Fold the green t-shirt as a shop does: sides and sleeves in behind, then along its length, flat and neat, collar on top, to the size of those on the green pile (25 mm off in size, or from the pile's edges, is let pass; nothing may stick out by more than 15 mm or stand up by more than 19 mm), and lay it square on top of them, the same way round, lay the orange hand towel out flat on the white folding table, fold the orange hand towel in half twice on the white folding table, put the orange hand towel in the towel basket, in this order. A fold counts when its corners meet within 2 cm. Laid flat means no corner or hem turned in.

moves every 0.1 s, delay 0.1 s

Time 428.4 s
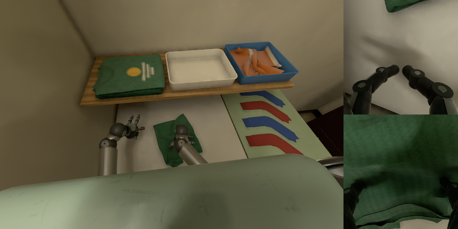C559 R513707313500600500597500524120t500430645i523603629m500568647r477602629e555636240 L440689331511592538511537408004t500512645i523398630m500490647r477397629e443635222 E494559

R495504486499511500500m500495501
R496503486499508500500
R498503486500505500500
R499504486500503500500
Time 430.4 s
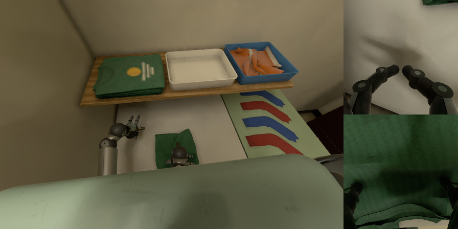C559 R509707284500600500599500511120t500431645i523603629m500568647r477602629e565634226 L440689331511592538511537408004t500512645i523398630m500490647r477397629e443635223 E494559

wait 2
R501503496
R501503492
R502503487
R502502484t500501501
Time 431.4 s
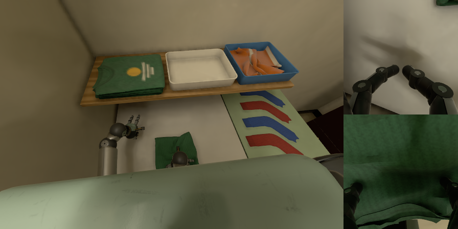C559 R510707276500600500599500511120t500430645i523603629m500568647r477602629e568632222 L440689331511592538511537408004t500512645i523398630m500490647r477397629e443635223 E494559

R502502480
R502503481
R502502481
R502502482
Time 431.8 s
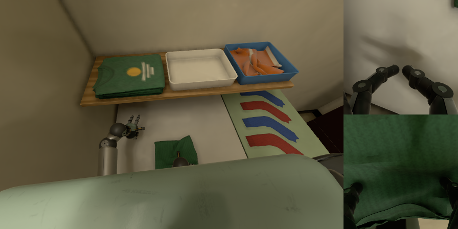C559 R510707269500600500599500512119t500431645i523603629m500568647r477602629e570631219 L440689331511592538511537408004t500512645i523398630m500490647r477397629e443635223 E494559

R502502483
R501502485
R501502487
R501502490
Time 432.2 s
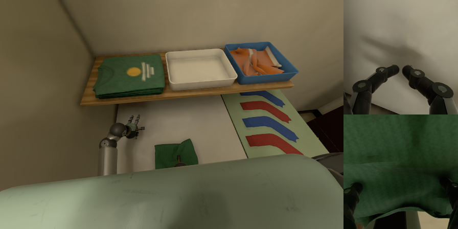C559 R510707264500600500599500512119t500431645i523603629m500568647r477602629e571630216 L440689331511592538511537408004t500512645i523398630m500490647r477397629e443635223 E494559

hold
Rt500500501
Rt500500501
Rt500500501m500498500
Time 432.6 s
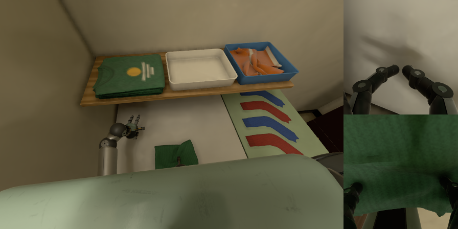C559 R511707263500600500599500511120t500430645i523603629m500568647r477602629e572630215 L440689331511592538511537408004t500512645i523398630m500490647r477397629e443635223 E494559

Rt500500499
Rt500500499
hold
Rm500498501
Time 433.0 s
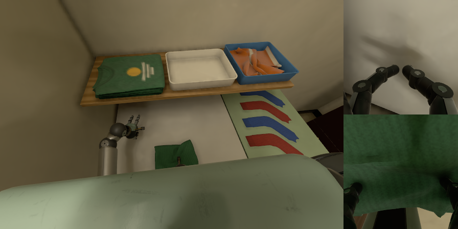C559 R511707263500600500599500512120t500430644i523603629m500568646r477602629e572629215 L440689331511592538511537408004t500512645i523398630m500490647r477397629e443635223 E494559

hold
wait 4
R501495498501500502500t500501501 L501498499t500501500m500499500
R501488498502500504500m500498502 L502496499t500505500m500495500
R501484499503500505500 L504495498t500508500m500492500
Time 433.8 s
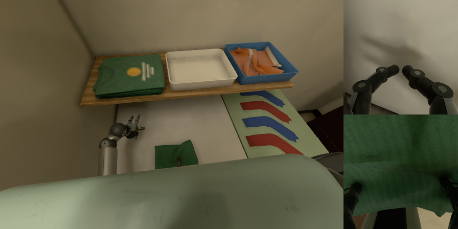C559 R511706263498600501599502512119t500430645i523603629m500567647r477602629e573628213 L440688331511592538511537408004t500512645i523398630m500490647r477397629e443635223 E494559

R501483500503500505500m500500501 L504494498t500511500m500489500
R501482502504500506500t500499500m500501499 L504494498t500512500m500488500
R500482504505500507500 L503494499t500512500m500488500
R500482505505500507500e504483471 L504494498t500513500m500488500
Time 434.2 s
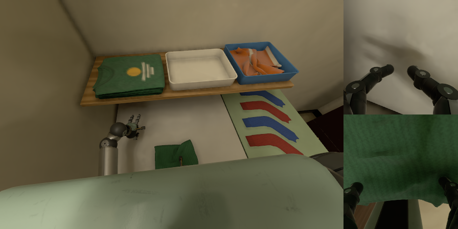C559 R511698264490599506599509512119t500430645i523603629m500567647r477602629e575624204 L441686331511592538511537408027t500523646i523398630m500478647r477397629e445635222 E494559

R500483506505500507500e501483472 L504494498t500513500m500488500
R500485508505500507500e496483472 L504494498t500513500m500488500
R499486509505500507500e492483473 L503495499t500513499m500488500
R499488509504500506500e489484476 L503495499t500513499m500488500
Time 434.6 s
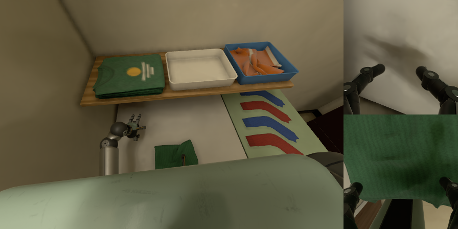C559 R510692267481597512598518513120t500430645i523603629m500567647r477602629e575618195 L443684331511592538511537408051t500535646i523398630m500466647r477397629e446635222 E494559

R500490507503500505500e487486480 L502496499
R500494504502500503500e491491488 L501497499
Lt500503500
hold
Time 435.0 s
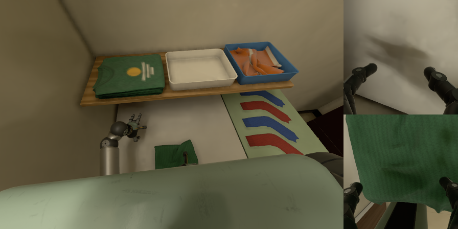C559 R510688270474595516596524514120t500430645i523603629m500568647r477602629e571613188 L443682330511592538511537408073t500546645i523398630m500455647r477397629e447635222 E494559

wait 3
L500500500
R500500500
hold
L501500500
hold
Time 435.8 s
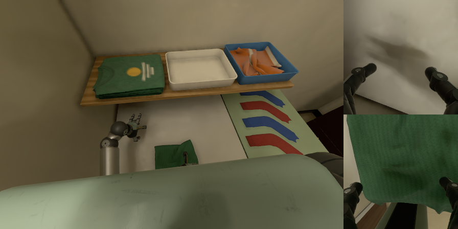C559 R510688270474595516596524514120t500430645i523603629m500568647r477602629e571613187 L443683330511592538511537408075t500547645i523398630m500455647r477397629e447635222 E494559

hold
B499500500
B493500502
R500500499 L500499499 B485500504
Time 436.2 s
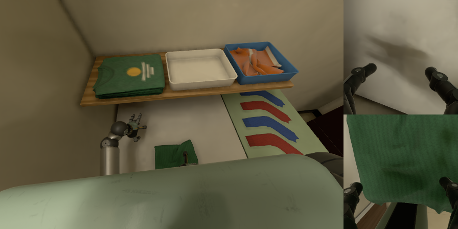C559 R510688270474595516596524514120t500430645i523603629m500568647r477602629e571613187 L444683330511592538511537408075t500547645i523398630m500455647r477397629e447635222 E494559

B477499506
B470499507
B463499509
B457499511
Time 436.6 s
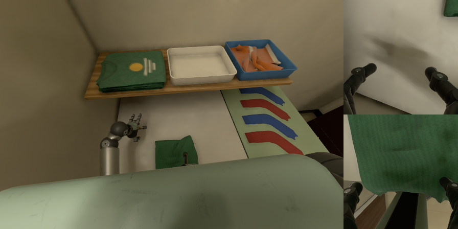C559 R510688269474595516596524514120t500430645i523603629m500568647r477602629e571613187 L444682330511592538511537408075t500547645i523398630m500455647r477397629e447635221 E494559

B450499513
B445498514
B441498515
B437498516
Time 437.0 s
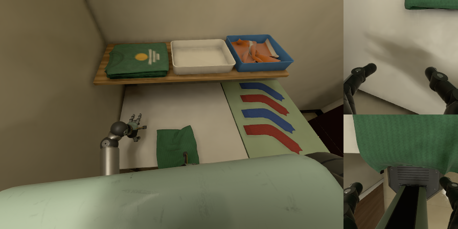C559 R510688270474595516596524514120t500430645i523603629m500568647r477602629e571613189 L444683330511592538511537408075t500547645i523398630m500455647r477397629e447635225 E494559

B433498517
B430497518
B428497518
B429497518
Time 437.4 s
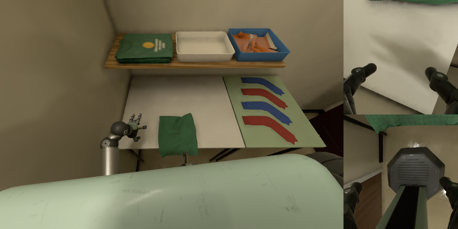C559 R510688270474595516596524514120t500430645i523603629m500568647r477602629e571613188 L444683330511592538511537408075t500547645i523398630m500455647r477397629e447635222 E494559

B429497518
B431498518
B431498517
B435498516
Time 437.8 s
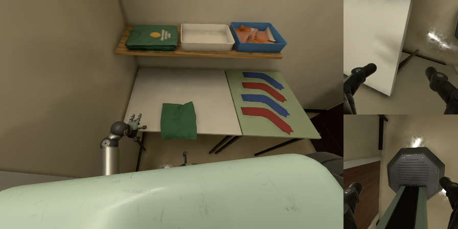C559 R510688270474595516596524514120t500430645i523603629m500568647r477602629e571613188 L444683331511592538511537408075t500547645i523398630m500455647r477397629e447635223 E494559

B437498516
B442498515
B447498514
B453498512
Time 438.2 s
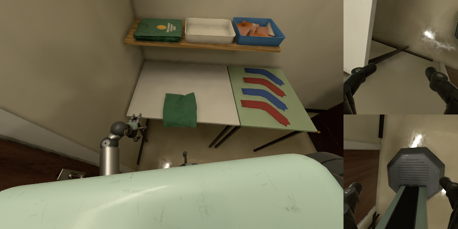C559 R510688271474595516596524514120t500430645i523603629m500568647r477602629e570613191 L444682331511592538511537408075t500547645i523398630m500455647r477397629e446635226 E494559

B459499510
B466499508
B473499507
B481500505
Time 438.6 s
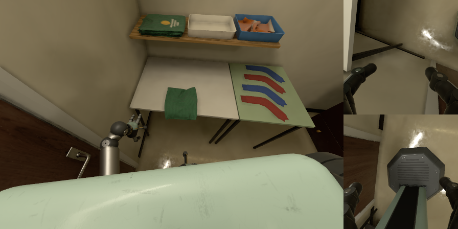C559 R510688271474595516596524514120t500430645i523603629m500568647r477602629e570613190 L444682331511592538511537408075t500547645i523398630m500455647r477397629e446635225 E494559

B489500503
hold
hold
hold
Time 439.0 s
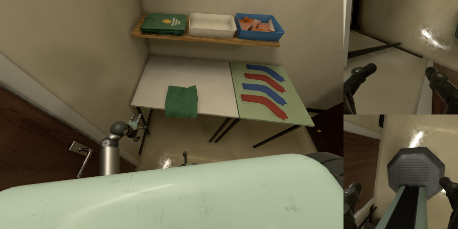C559 R510688270474595516596524514120t500430645i523603629m500568647r477602629e571613188 L443683331511592538511537408075t500547645i523398630m500455647r477397629e447635223 E494559

hold
hold
R502499501501500500500t500501500 L501499499
R508497517507502499500t500504500m500496500 L505497505503503499500
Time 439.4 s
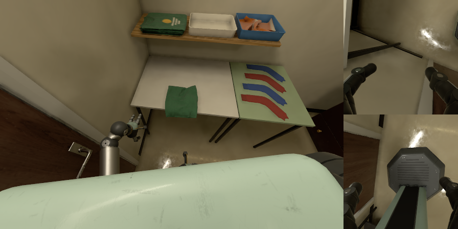C559 R510688270474595516596524514120t500430645i523603629m500568647r477602629e571613187 L444683330511592538511537408075t500547645i523398630m500455647r477397629e447635222 E494559

R516495535513504497500t500508500m500493500 L510496511507506498500
R520493544516504496500t500510500m500490500 L512496515508507498500
R522492545516504496500t500510500m500489500 L512496516508507498500
R522490543516504495500t500508500m500489500 L513495517508507498500
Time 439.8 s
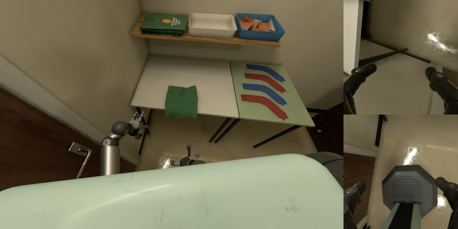C559 R517686286479591535598517513103t500438645i523603629m500559647r477602629e573616191 L448681336516588545504545411075t500547645i523398630m500455647r477397629e446635223 E494559

R523489541516503494500t500506500m500489500 L513495516508507498500
R524487540516503493500t500505499m500495500 L513494516508507498500
R525485539516504493500t500506499m500495500 L514494516508507498500
R526484538516504492500t500507499e503507512 L515493516509507498500
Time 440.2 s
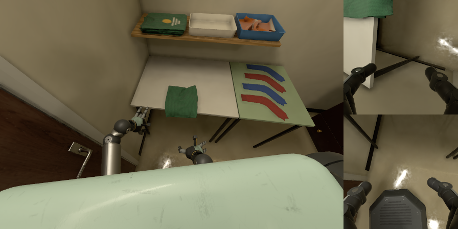C559 R527681304489582556599506511086t500445645i523603629m500549647r477602629e575619196 L454679344524581553496555417075t500547645i523398630m500455647r477397629e445636226 E494559

R526483537516503491500t500500501i500499501m500492500r500499501 L515492515509508497500
R525481535515503491500t500512501i500497503m500474497r500497503 L515491515510508497500
R526479532515503490500t500499500i500499500m500500499r500501500 L515491515510508497500
R525478531515503489500t500503499i500500499m500506500 L515491513510508498500
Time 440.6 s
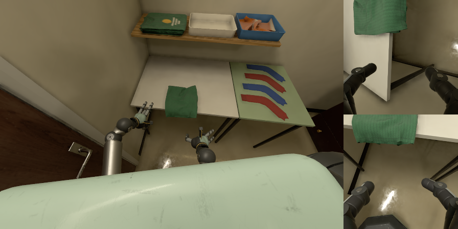C559 R540671323503566575599488505062t500453646i523601631m500533646r477601630e576623202 L461675352534571561488568428075t500547645i523398630m500455647r477397629e443636230 E494559

R524479528514504488500i500502498r500501499 L516489513510508497500
R524478527514504487500 L517488513510508497500
R522478524513503487500r500501499 L517488513511508497500
R520478522511503486500r500503497 L517488512511508497500
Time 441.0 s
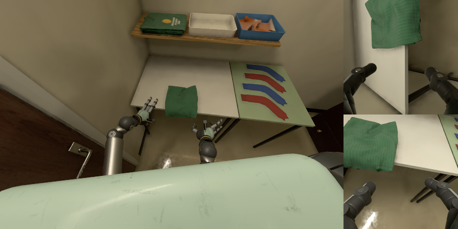C559 R550662335518547586595470497076t500452645i523603629m500545647r477600631e574626207 L469670358545560566483579441075t500547645i523398630m500455647r477397629e442636233 E494559

R519478520511503486500r500503497 L516487511511508497500
R516479518510503485500 L516486509511508496500
R514480516509504485500 L516485509511507496500
R511481514508504485500r500503497 L515485508511507496500
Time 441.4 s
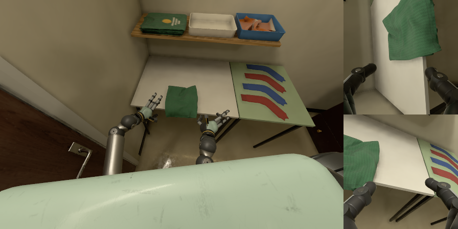C559 R558653343531529591586451486076t500452645i523603629m500546647r477600631e571629213 L476664363555547569481588456075t500547645i523398630m500455647r477397629e441636237 E494559

R509482513507503484500e496507517 L515485507511507496500
R505483512506503484500 L514485506511507497500
R503484511505503484500 L514485505511507496500
R501487509504502485500 L512485504511507496500
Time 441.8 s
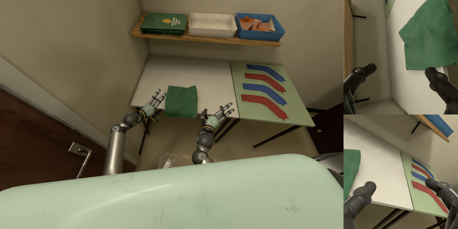C559 R561645349540512591571434478076t500452645i523603629m500546647r477600631e569632220 L482658366564532570482595473075t500547645i523398630m500455647r477397629e440635241 E494559

R499488509503502485500 L510485503510506496500
R496489508502502485500 L509485503510505496500
R493490507502502485500 L509486502510505496500
R491491507501502486500 L509485501509505496500
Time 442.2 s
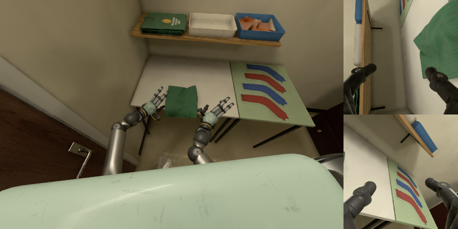C559 R560641353543501590556422474076t500452645i523603629m500546647r477600631e567633224 L487652367571519568485598488075t500547645i523398630m500455647r477397629e440635243 E494559

R490492507501502486500 L508486500509505496500
R489493506501501486500 L507486500509505496500
R488494505500501486500 L505486500509504496500
R487495505499501487500 L505487499508504496500
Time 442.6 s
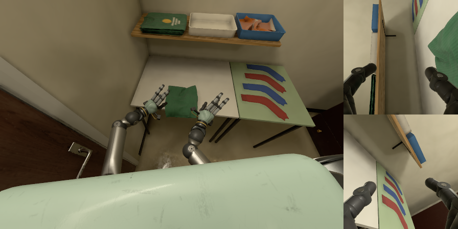C559 R556637356544490589538412472076t500452645i523603629m500546647r477600631e563634229 L490646368576506565490600502075t500547645i523398630m500455647r477397629e439634247 E494559

R486495505499501487500 L505488498508504497500
R484496505499500487500 L504487499507503497500
R484497504499500487500 L503488498507503496500
R484497503499500487500 L502488498507503496500
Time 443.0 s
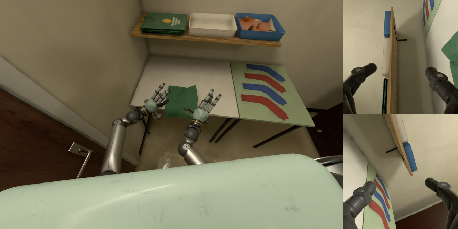C559 R549636358543483589519406473076t500452645i523603629m500546647r477600631e560635234 L492640368579495561496599513075t500547645i523398630m500455647r477397629e437634250 E494559

R483497503499500487500 L501489498507502496500
R483497503499500488500 L501489498507502496500
R483498503499500489500e497501512 L501490497506502497500
R490498501500500493500 L500493498504501498500
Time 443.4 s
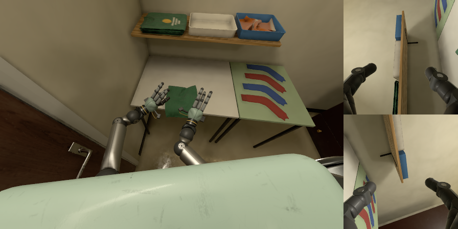C559 R541635360539476589499403475076t500452645i523603629m500546647r477600631e557636239 L492635367581484556503597524075t500547645i523398630m500455647r477397629e436633253 E494559

hold
hold
hold
hold
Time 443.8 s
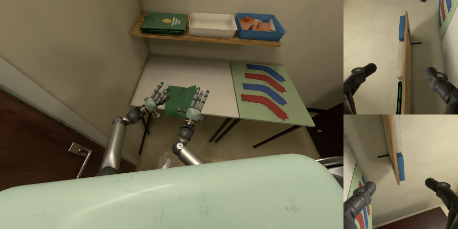C559 R540634360538475589497403474076t500452645i523603629m500546647r477600631e557636240 L492635367581482556503597526075t500547645i523398630m500455647r477397629e436633253 E494559

hold
L501499499
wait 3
R501500499 L500500499
R500503499e500503501 L500502499e502502503
R500506499e500507501 L500506499e502507503
